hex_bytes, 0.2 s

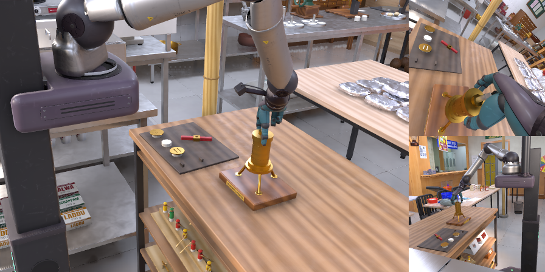R 199 559 1125, 0 100 0, 3 0 100, 68, tips 15 5 125, 23 88 126, 6 88 125, -10 40 66, -22 39 59. Base. Camera 750, 2 45 89, 100 -5 0

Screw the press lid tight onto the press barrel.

8008008008008008005ED8028158007FF7DB8007FD7D3800800800800800800800800800800
